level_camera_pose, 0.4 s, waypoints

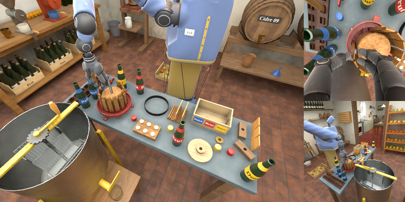R -324 626 683, 1 100 -1, 97 -1 -26, 19, tips 0 -22 177, 15 20 178, -15 20 178. Base. Camera 824, 1 75 66, 100 -1 0
R419656421501600499597499474019t500500500i500500500m500500500 B500500500

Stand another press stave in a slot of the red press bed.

R414640430501600498596498471019m500499500
